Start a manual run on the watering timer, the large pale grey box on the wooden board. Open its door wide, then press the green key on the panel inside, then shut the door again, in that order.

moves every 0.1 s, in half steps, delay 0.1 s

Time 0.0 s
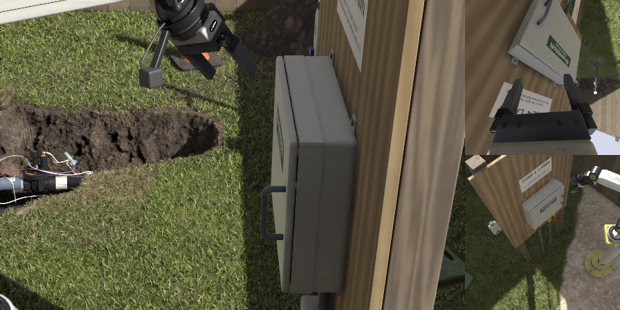C530 R500614501554581524426533558068

hold
R500508500495492498500
R500520500485480493500
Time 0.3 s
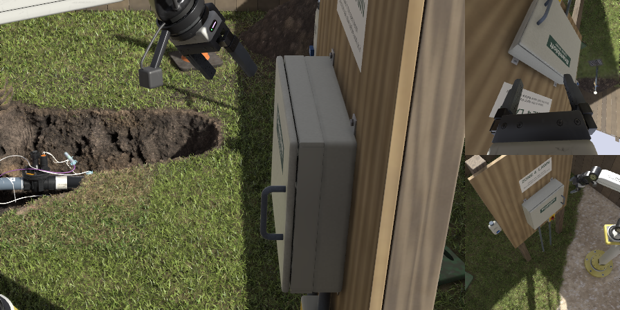C530 R500614501554581524425533558068

R499534498473468488500
R499546498461454484500
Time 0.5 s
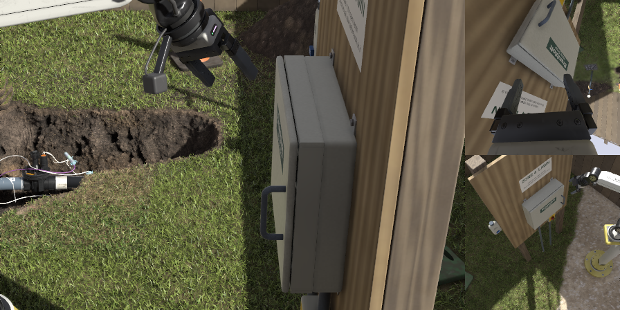C530 R500618501555580522421542544068

R501552497454446482500
R501556496451446481500
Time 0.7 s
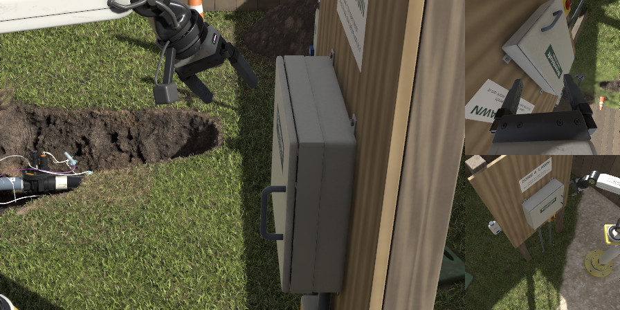C530 R500622501556580520418551526068

R499556496452446483500
R499556498451444485468
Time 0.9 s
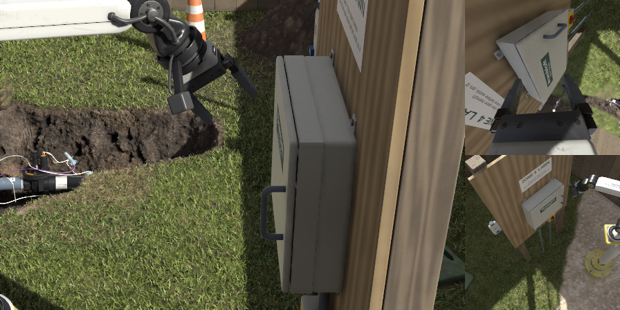C530 R500629500558580517419559499068

R501556497449444486500
R501558496449444488500
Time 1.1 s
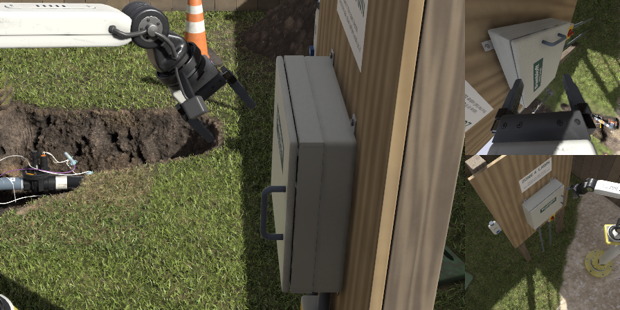C530 R500635500558580514425560471055

R499556496450444490500
R499556498450444490500
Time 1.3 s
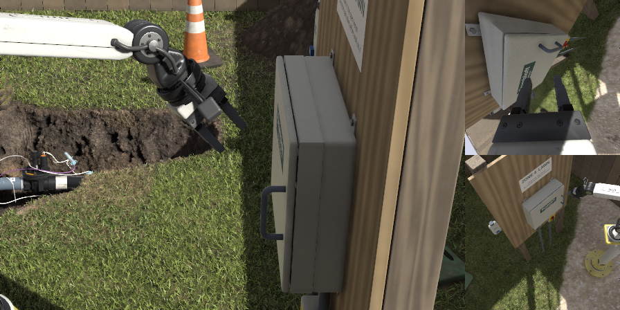C530 R500641499559580512436555446036

R501556497448446490500
R501556496449446492500
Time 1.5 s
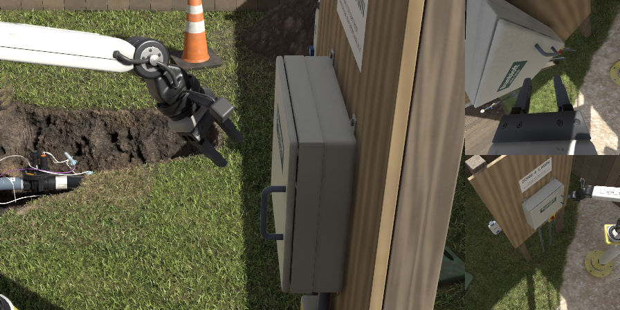C530 R500647499560579509452545425036

R499556496449446494500
R499554498449446494500
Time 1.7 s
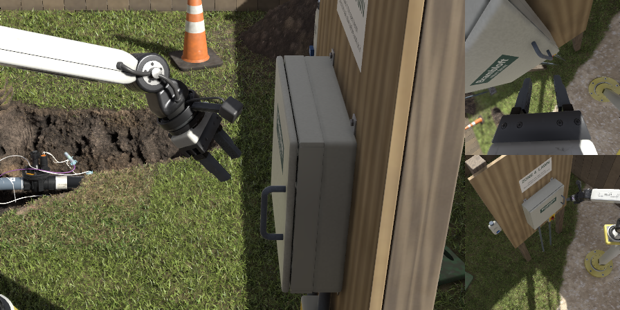C530 R500654499561579505475525407036

R501546497456454496500
R501534497467466497500
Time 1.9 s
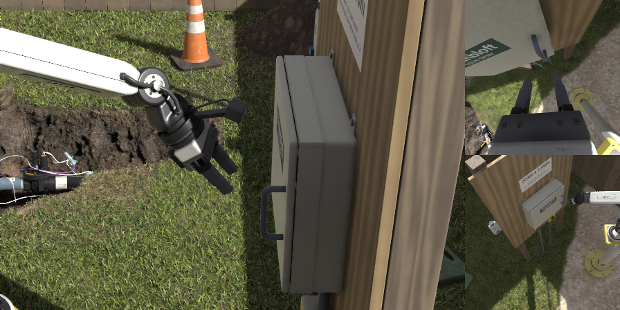C530 R500659499561579503489512401036

R502520499480480498500
R500508500492492501500
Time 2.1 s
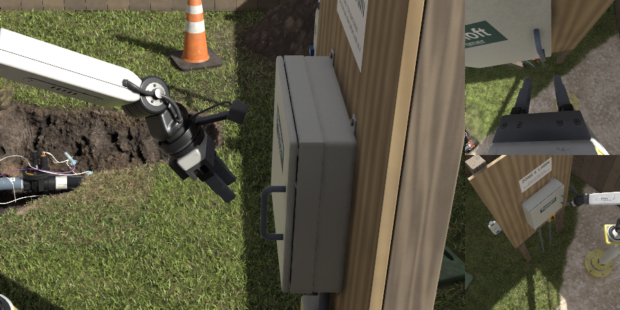C530 R500662498562579501501501400036

hold
hold
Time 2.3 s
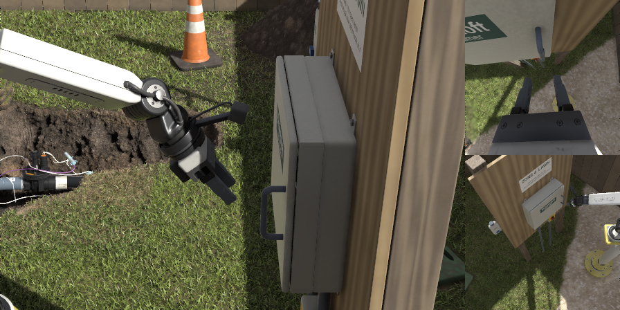C530 R500662498561579501502500400036

R502502499
R511508501
R523516500
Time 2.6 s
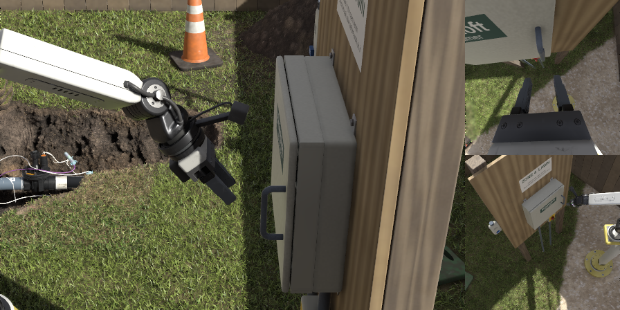C530 R501663498561579501502500400036

R534526499
R540530499
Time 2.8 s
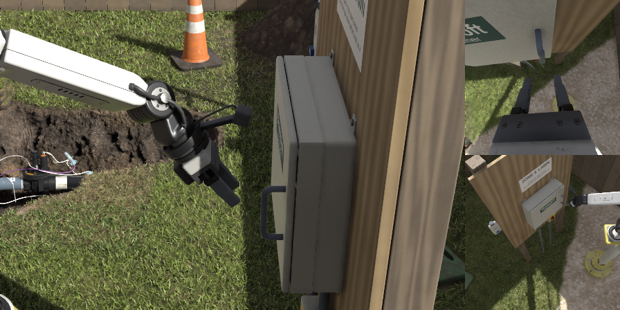C530 R503664498561579501502500400036

R542532500
R542530498
